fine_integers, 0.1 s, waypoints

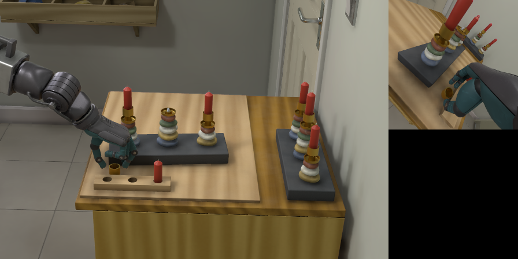R 624 -147 852, -1 0 -100, 100 9 -1, 37, tips 15 21 122, 24 74 123, 6 73 123, -8 31 79, -18 32 70. Base. Camera 639 -1483 1667, 12 87 -48, 99 -12 3
62425,-14721,85189,-21089,-23173,37,3737,1488,2119,12179,2411,7378,12321,595,7333,12284,-834,3113,7852,-1816,3201,7041,0,0,0

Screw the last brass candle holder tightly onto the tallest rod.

62441,-14668,84439,-21062,-23196,45,3709,1497,2121,12181,2406,7307,12296,590,7246,12278,-835,3123,7766,-1793,3223,7088,30,-2,0
